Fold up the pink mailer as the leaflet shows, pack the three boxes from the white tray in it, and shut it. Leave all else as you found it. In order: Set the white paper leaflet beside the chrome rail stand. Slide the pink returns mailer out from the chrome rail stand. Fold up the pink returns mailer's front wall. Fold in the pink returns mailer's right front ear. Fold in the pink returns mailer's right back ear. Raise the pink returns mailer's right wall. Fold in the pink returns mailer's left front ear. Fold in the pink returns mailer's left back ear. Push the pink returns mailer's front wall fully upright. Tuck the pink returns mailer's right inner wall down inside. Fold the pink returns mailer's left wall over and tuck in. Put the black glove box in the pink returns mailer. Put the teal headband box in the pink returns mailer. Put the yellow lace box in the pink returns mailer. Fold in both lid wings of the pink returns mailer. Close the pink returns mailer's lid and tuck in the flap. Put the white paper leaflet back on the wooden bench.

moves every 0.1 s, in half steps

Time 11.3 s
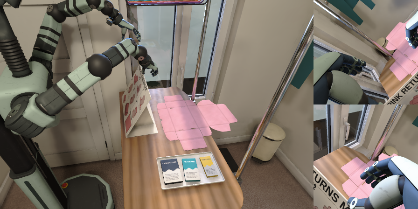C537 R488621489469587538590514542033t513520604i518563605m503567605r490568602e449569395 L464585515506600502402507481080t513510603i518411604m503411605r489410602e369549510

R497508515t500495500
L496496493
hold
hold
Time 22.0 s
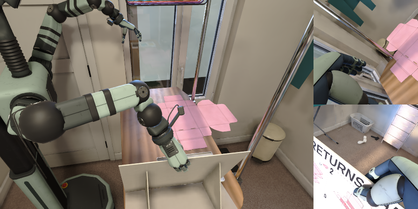C537 R524622338542587527533513407000t513534604i517544605m504542604r489539602e438566323 L465585514507600501402507481080t513510603i518411604m503411605r489410602e370550510

hold
hold
hold
hold
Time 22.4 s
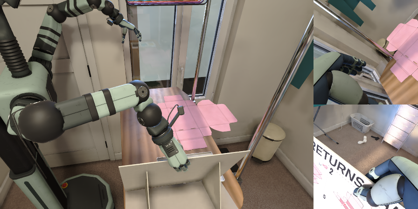C537 R524622338542586527533513407000t513534604i517544605m504542604r489539602e438566323 L465585514507600502402507481080t513510603i518411604m503411605r489410602e370550510

R495496504
R494496505
hold
hold
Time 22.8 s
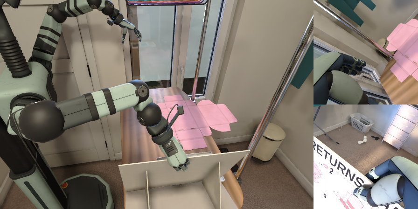C537 R524622339542586527533513407000t513534604i517544605m504542604r489539602e438566323 L465585514507600502402507481080t513510603i518411604m503411605r489410602e370550510

R496496501
hold
R496504501
R496516501
